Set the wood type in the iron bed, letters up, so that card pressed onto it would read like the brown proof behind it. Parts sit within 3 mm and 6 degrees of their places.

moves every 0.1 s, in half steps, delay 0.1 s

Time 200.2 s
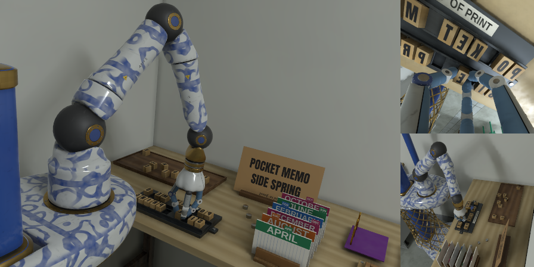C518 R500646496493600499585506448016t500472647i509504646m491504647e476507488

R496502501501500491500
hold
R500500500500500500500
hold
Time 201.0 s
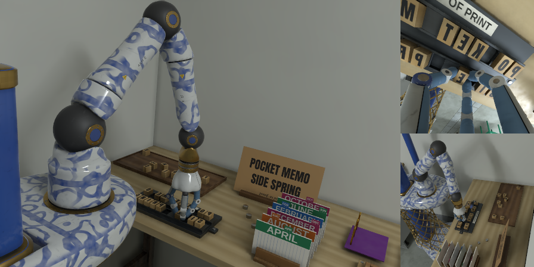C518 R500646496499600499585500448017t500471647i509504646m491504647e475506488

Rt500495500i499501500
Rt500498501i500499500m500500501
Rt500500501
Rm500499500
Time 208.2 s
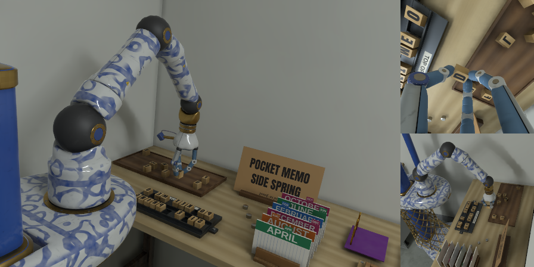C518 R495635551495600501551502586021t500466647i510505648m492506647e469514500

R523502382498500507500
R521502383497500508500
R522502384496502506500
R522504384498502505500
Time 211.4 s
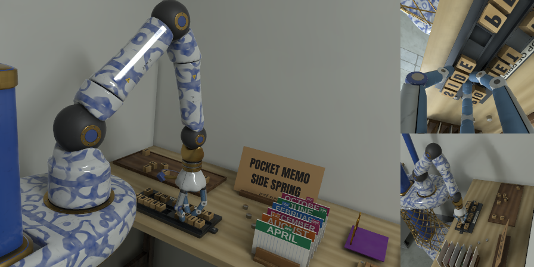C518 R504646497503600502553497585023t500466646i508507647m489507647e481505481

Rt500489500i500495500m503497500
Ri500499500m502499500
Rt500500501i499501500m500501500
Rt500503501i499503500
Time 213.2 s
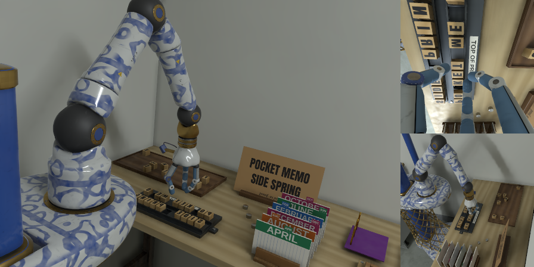C518 R497636522502600501589498546026t500457647i508505647m492505647e464503491

R467498620503572503500
R466498618503572503500
R466498618503572501500
R465498621501572502500
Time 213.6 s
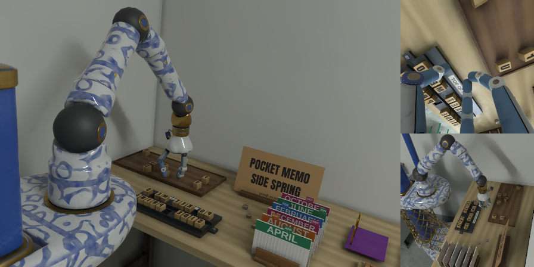C518 R490635547501600500600499495026t500457647i508505647m492505647e452512504

R466498618501572502500
R468500617503570501500
R468502617503570501500
R471504608503566501500
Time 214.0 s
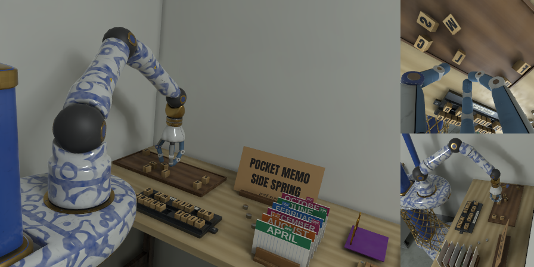C518 R482635572500600500585500447026t500457647i508505647m492505647e443526515

R478512581502552499500
R485518551502536499500
R496514523503520501500
hold
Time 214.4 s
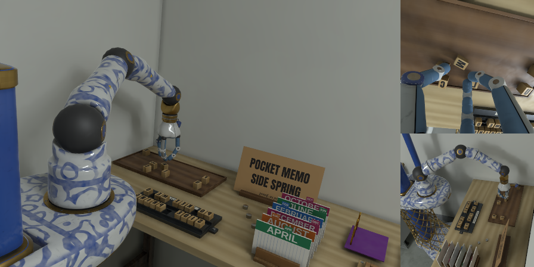C518 R478638587500600499562499422026t500457647i508505647m492505647e441541522

R502500499
hold
hold
R504510500
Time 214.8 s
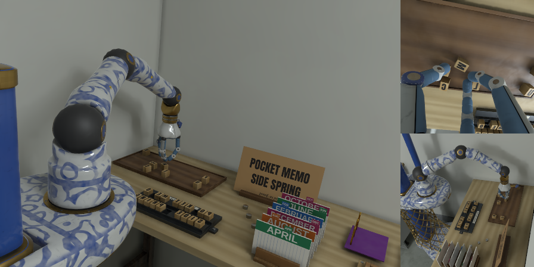C518 R478638587500600500561500421026t500457647i508505647m492505647e441541523

R506522500500498500500
R504530500
R503530501
R502526499
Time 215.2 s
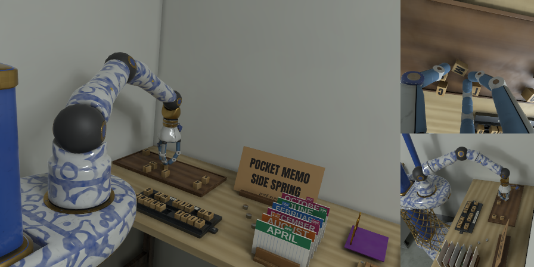C518 R479643587500600500562500421026t500457647i508505647m492505647e442544523

R502520499
R500512500
R500508500
hold
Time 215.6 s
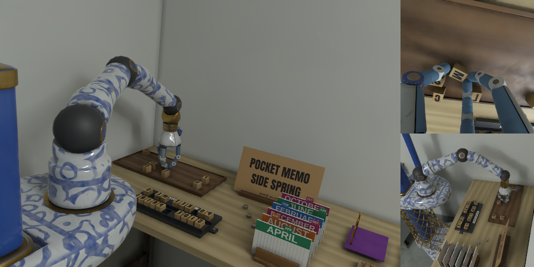C518 R479647587500600500562500421026t500457647i508505647m492505647e443547524

hold
hold
Rt500509500
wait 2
Rt500505499i501499500
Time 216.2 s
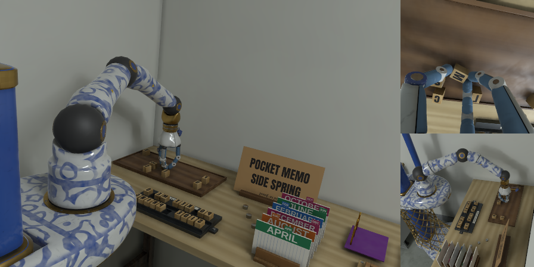C518 R479647587500600500562500421022t500463647i508506647m492505647e443547524

Rt500506498m499498499
Rt500507497i501497499
Rt500508497i501496499m499496499
Rt500508498i501494499m499495499
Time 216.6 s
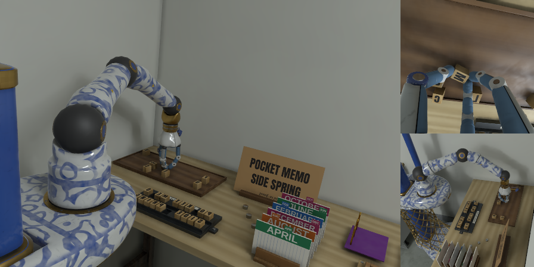C518 R479647587500600500562500421021t500466646i509506647m491506647e443547524

Rt500508498i501493499m499494499
hold
hold
R500482500e491494499
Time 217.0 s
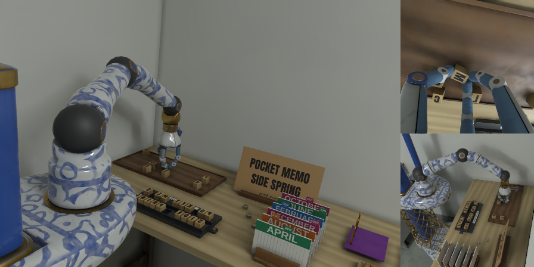C518 R479647587500600500562500421021t500466646i509505647m491505646e443547524

R499462498499498498500
R498446488497482499500
R498444473496462500500
R497460454495446498500
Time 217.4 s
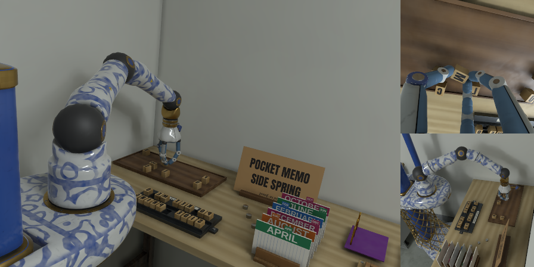C518 R479641586500600500565499424021t500466646i509505647m491505646e441543523

R493480438495436498500
R492492430493432498500
R494498429491432499500
R495502431489432500500
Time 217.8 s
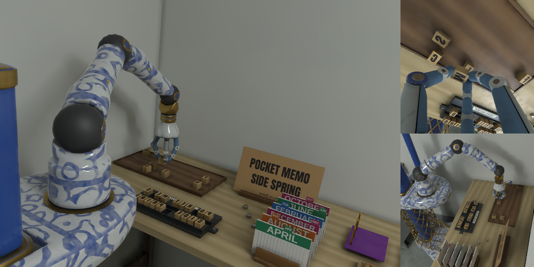C518 R478635575502600497591497459021t500466646i509505647m491505646e439530518

R493502432490434502500
R492502430490434502500
R494502429490434502500
R494502429491432504500
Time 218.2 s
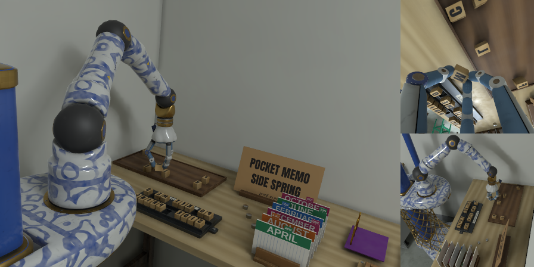C518 R476635560504600493600496507021t500466646i509505647m491505646e439520512

R494502429489432504500
R494502429489434504500
R493504432489434504500
R494508434490436506500
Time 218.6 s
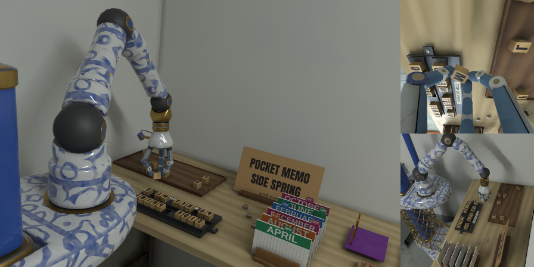C518 R475636545507599489584501554021t500466646i509505647m491505646e442513507

R494512440490442506500
R496516456491456505500
R499518475493472503500
R499514487496488501500
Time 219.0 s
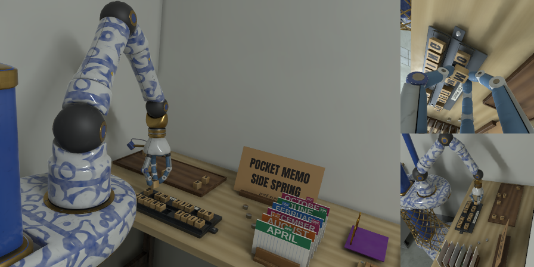C518 R474638533508599486556508583021t500466646i509505647m491505646e445509503

hold
hold
hold
R502502499
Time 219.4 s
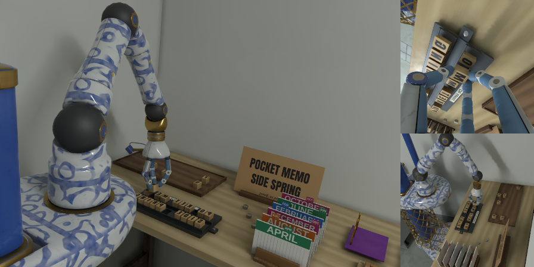C518 R474640531508598484551509586021t500466646i509505647m491505646e445510504

R503504497
R501506497502500499500
R499510498
R498514501
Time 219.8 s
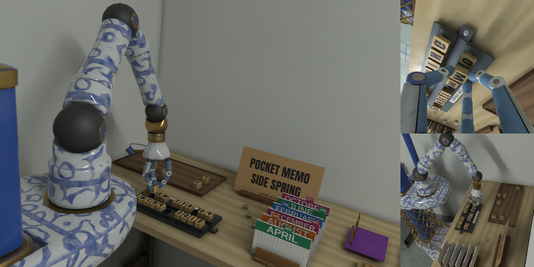C518 R474641531508599485551509586021t500466646i509505647m491505646e445510504

R500514500
R500512500
R500508500
R500504504
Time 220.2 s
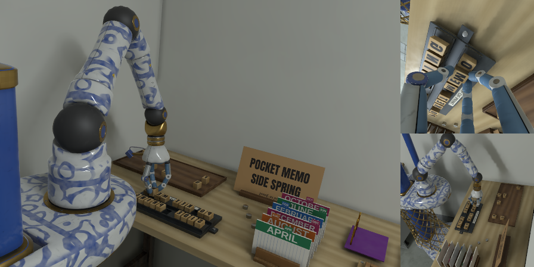C518 R474644531508599485551509586021t500466646i509505647m491505646e446512505

R498500507
R500502504505500502500
R501504497512500504500
R504504494518500508500
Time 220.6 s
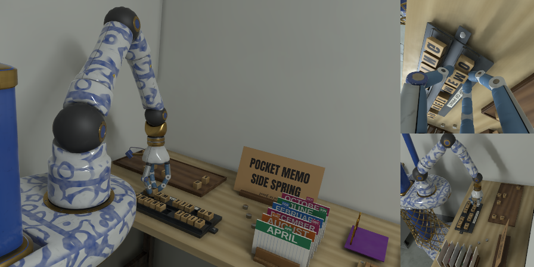C518 R474645532507599487551507586021t500465646i509505647m491505646e446512506

R503504492521500509500
R504506494518500508500
R503506497513500506500
R502504499508500503500
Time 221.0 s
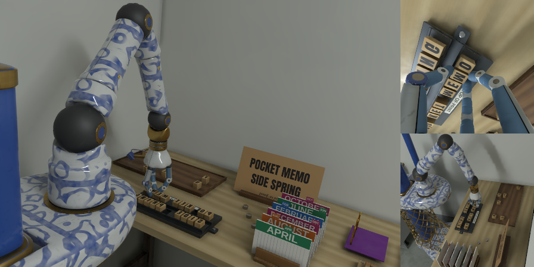C518 R474646531502600500551499586021t500465646i509505647m491505646e455509501

R502500499
hold
Rt500502501i499501500m501501501
Rt500492500
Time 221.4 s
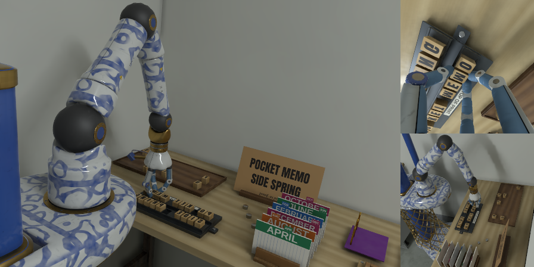C518 R475646531501600503551497586021t500465646i509505647m491505646e458509500

Rt500491500
Rm501499500
Rt500496500m500499500
Rt500499500i500499500
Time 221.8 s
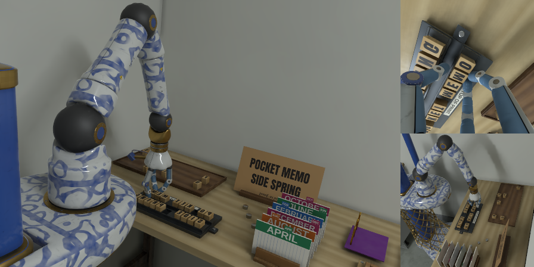C518 R475646531501600503551497586026t500456647i508506647m492505647e458509500

Rt500501500
Rm500500499
hold
hold
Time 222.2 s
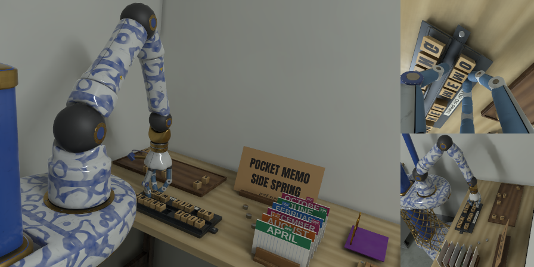C518 R475646531501600503551497586026t500456647i508505647m492505647e458509500

hold
R501498502
R501492504
R501478504500502500500
R500462506500508500500
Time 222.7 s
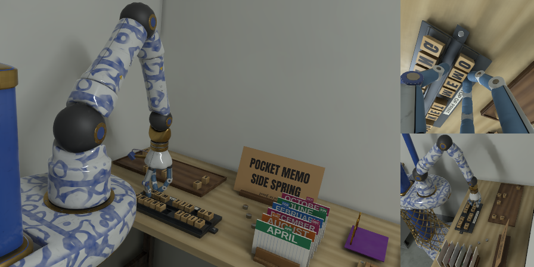C518 R475645531501600503551497586026t500457647i508505647m492505646e458508499

R496456529501530502500
R494460558499554503500
R492476580499568503500
R490490590499572503500
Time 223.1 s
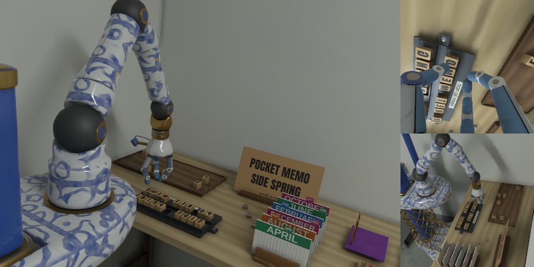C518 R474637539500600502572498569026t500457647i508505647m492505646e452505498

R488496592501572502500
R490498592500570500500
R491498593500570500500
R491498593501572502500
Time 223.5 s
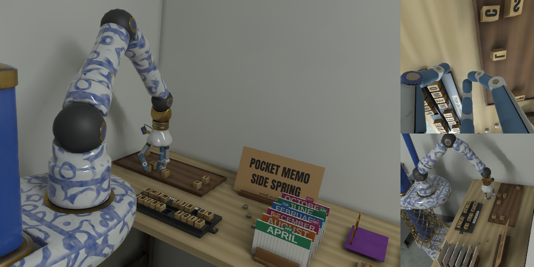C518 R472636559500600500597499524026t500457647i508505647m492505646e444514507

R490498592501572502500
R490498592500570500500
R490502590502570499500
R492506585503566501500
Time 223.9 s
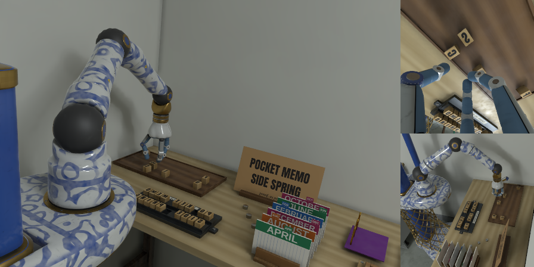C518 R470635578500600499596500473026t500457647i508505647m492505646e438527516

R494512562503552501500
R496514540502536499500
R498510518502518499500
hold
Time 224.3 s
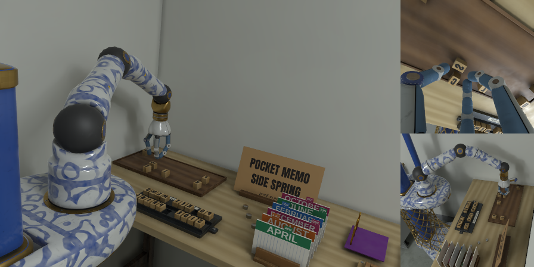C518 R468638590500600499582499442026t500457647i508505647m492505646e438540522

hold
hold
R499510496500500500500
R497522493500502500500
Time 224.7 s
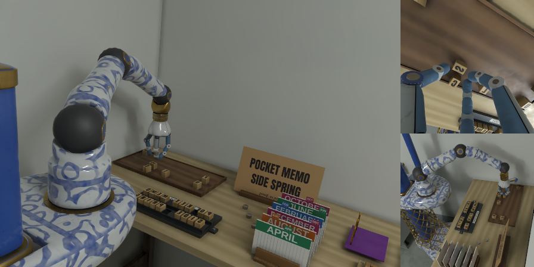C518 R468638590500600500581500442026t500457647i508505647m492505646e438541523

R497530493
R499530496
R500526500
R501520502
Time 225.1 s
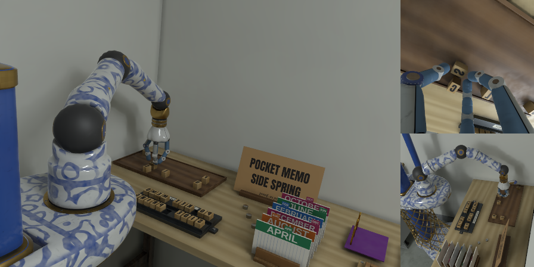C518 R468645589500600500581500441026t500457647i508505647m492505646e438543523

R500512500
R502508499
hold
hold
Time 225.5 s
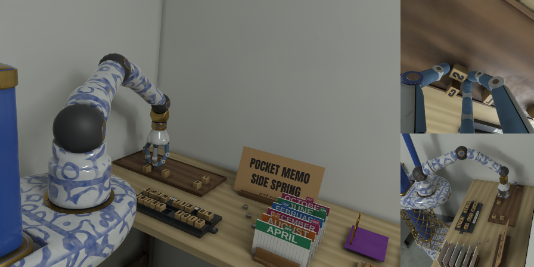C518 R468647589500600500581500441026t500457647i508505647m492505646e438545524

hold
Rt500509500
hold
hold
Rt500505500
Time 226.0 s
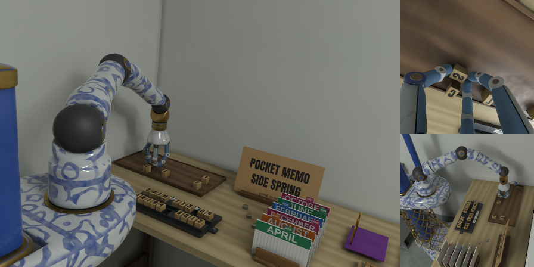C518 R468647589500600500581500441022t500463647i508505647m492505646e438545524

Rt500507499i501500500m499499501
Rt500509498i501499499
Rt500510497i501498499m499497501
Ri501496499m499496500
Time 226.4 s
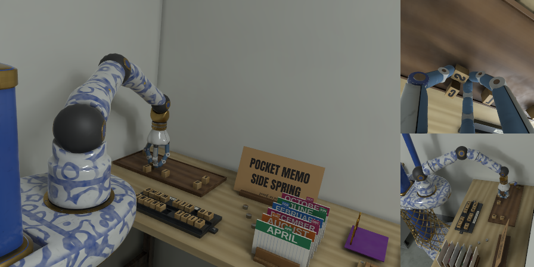C518 R468647589500600500581500441021t500466647i509507647m491507647e438545524

Ri501494499m499494499
hold
hold
R499482498e493492498
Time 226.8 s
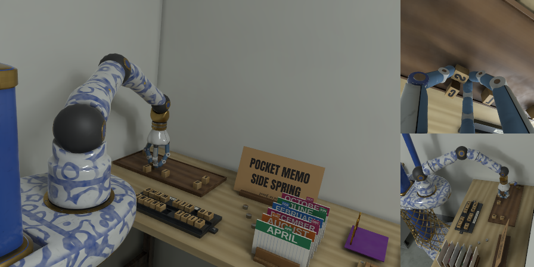C518 R468647589500600500581500441021t500467647i509506647m491506648e438545524

R500462496500496500500e491476493
R505444474501480502500e495444482
R513438446500464504500
R523456414500448506500
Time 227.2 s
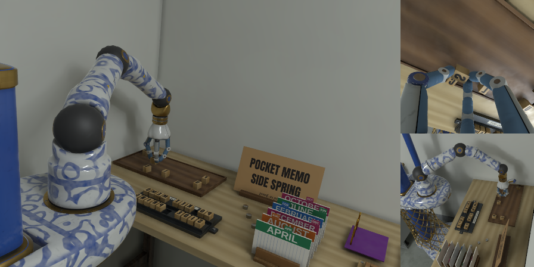C518 R469639586499600501586501449021t500467647i509506647m491506648e437540522

R527482393500438506500
R530498383500434506500
R531502381502434506500
R530502379502432506500
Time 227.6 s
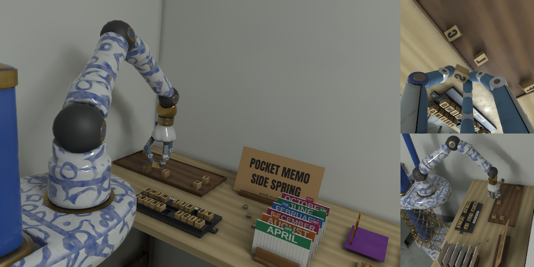C518 R474635564495600501599505490021t500467647i509506647m491506648e442521513

R530502379502432506500
R530502379503434507500
R529504382505434507500
R529504382505434507500
